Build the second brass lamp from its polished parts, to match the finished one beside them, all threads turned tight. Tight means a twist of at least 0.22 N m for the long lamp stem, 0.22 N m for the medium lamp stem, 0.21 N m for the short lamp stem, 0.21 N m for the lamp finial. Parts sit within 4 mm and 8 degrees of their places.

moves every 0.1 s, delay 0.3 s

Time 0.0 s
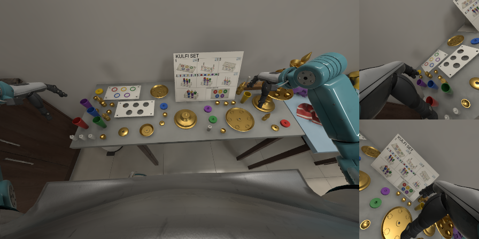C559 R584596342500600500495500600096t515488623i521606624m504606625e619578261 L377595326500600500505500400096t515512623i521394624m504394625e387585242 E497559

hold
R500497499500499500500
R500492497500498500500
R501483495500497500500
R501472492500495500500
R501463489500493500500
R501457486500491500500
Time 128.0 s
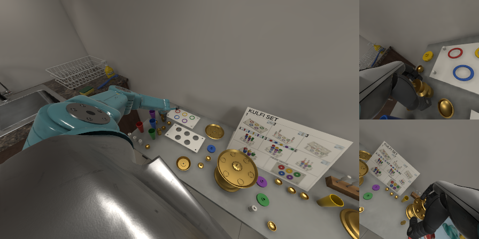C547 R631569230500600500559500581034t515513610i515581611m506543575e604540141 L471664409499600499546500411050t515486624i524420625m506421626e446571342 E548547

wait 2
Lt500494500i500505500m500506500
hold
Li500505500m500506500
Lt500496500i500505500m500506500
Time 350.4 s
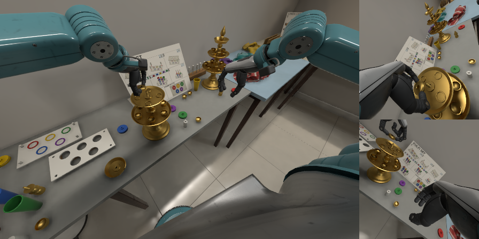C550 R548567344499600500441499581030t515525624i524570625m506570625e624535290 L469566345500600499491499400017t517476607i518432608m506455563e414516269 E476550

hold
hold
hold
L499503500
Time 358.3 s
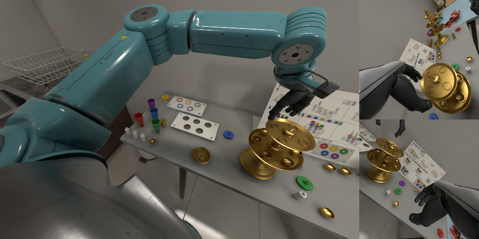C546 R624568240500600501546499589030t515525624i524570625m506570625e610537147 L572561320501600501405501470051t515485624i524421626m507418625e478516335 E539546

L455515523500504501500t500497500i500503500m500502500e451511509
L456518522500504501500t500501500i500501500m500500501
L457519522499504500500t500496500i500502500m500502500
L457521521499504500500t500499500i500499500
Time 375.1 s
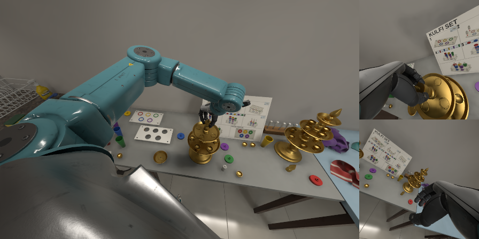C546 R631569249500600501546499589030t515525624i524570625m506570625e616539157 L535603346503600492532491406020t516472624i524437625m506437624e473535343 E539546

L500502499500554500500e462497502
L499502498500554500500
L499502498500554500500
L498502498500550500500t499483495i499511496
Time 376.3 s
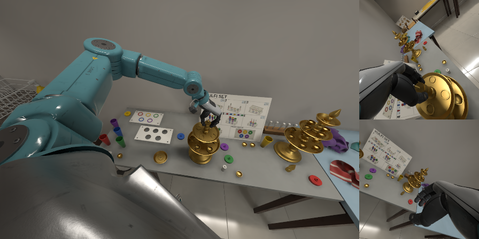C546 R631570249500600501546499589030t515525624i524570625m506570625e616539157 L535604346491600500401491509020t515471624i525436625m506435625e448532344 E539546

L496502500500552501500t502485496e533511500
L496502500500554501500e539507498
L496502500500554501500e543506496
L496501501500554501500e542504493
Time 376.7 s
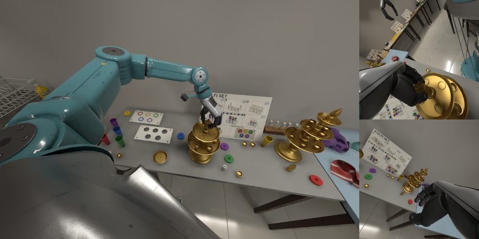C546 R631569249500600501546499589030t515525624i524570625m506570625e616539157 L535603345494600507436490576020t515471624i525436625m506435625e458538344 E539546

L496501501500552501500e541503492
L497501501500546501500e534502491
L497501501500536501500
L497501501500520501500
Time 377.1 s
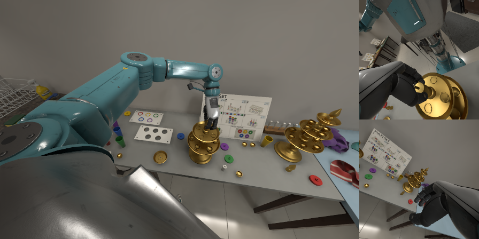C546 R631569249500600501546499589030t515525624i524570625m506570625e616539157 L535603345500600509499491600020t514471624i525437625m506435625e475540342 E539546

Lt503483496
hold
hold
L498502501t503489497i498506498m500506498
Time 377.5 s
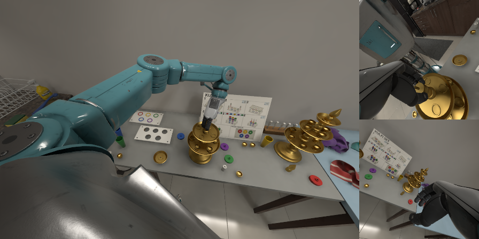C546 R631569249500600501546499589030t515525624i524570625m506570625e616539157 L534603345504600508540491591020t514472624i525438625m506436625e482540340 E539546

Lt501497500i500501500m500501500
Lt500501500i500499500m500499500
Lt500501500i500499500m500498500
Lt500502500i500498500m500498500
L499501501500500500500t501502500i500497500m500498500
Lt501506500i500492500m500493500
Lt501507500i500492500m500492500
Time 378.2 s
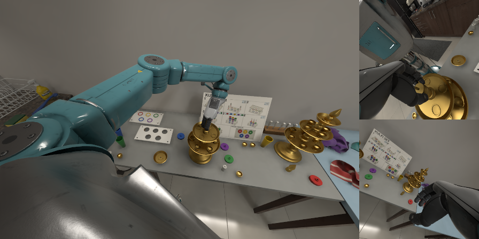C546 R631569249500600501546499589030t515525624i524570625m506570625e616539157 L534604346503600509540491591024t513474625i524436625m506434625e482540340 E539546

Lt501504500m500494500
Lm500498500
L501501500500499500500i499499500
L501504500498494501500t500499500m500501500
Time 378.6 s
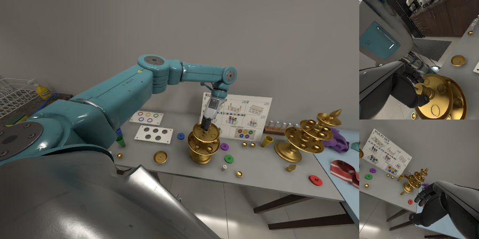C546 R631569249500600501546499589030t515525624i524570625m506570625e616539157 L534604346503600509540491591038t514480625i525428625m506426625e482540340 E539546

L501507500497485501500
L502509500496473500500
L501509500496463500500e477506507
L501508500496455499500e464503509
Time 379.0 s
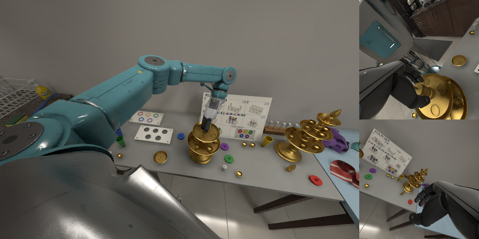C546 R631569249500600501546499589030t515525624i524570625m506570625e616539157 L534605346501600507530493595039t515480625i524427625m506426625e482542340 E539546

L501507500496450499500e455502509
L500504500497448499500e449499507
L499501500499448499500e447494504
L499500500500448499500
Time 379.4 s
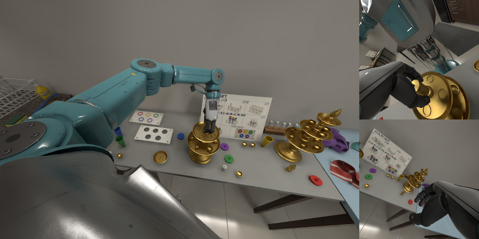C546 R631569249500600501546499589030t515525624i524570625m506570625e616539157 L535609345499600501468499595038t515480625i524427625m506426625e468544343 E539546

L500499499500450499500e463483499
L501499499500459499500
L501499499500467499500e487476498
L500500500500471499500
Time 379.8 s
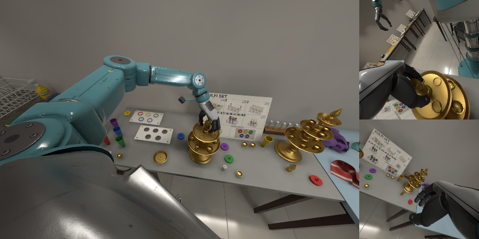C546 R631569249500600501546499589030t515525624i524570625m506570625e616539157 L535609346499600500411499546038t515480625i524427625m506426625e449540344 E539546

L500500499500472499500
L500501498499472500500e496498500
Re500506501 L501499499499472500500e493512500
L500500501500471500500
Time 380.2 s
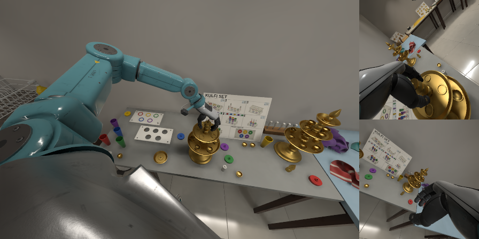C546 R631570249500600501546499589030t515525624i524570625m506570625e616539157 L535610346500600501400500501038t515480625i524427625m506426625e446531343 E539546

L500499502501466500500
L500500501500458500500
L502499500500452499500
L502499501501449500500e537510502
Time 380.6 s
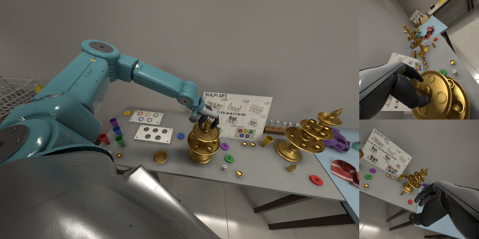C546 R631568249500600501546499589030t515525624i524570625m506570625e616539157 L535609345499600500406499465038t515480625i524427625m506426625e445534343 E539546

L501500501501447500500
L500501500500447500500e546507498
L500501499500447501500
L500500500500447501500
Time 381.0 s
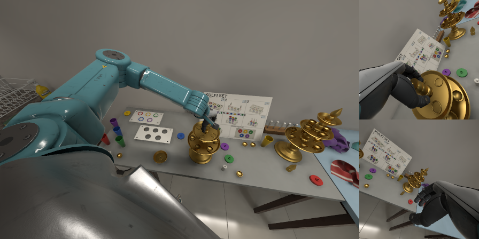C546 R631569249500600501546499589030t515525624i524570625m506570625e616539157 L535609345500600500452500412038t515480625i524427625m506426625e458540344 E539546

L500501499500451501500e542504490
L499501499500458501500e537491490
L500500500500471501500e524489493
L500499500500487501500
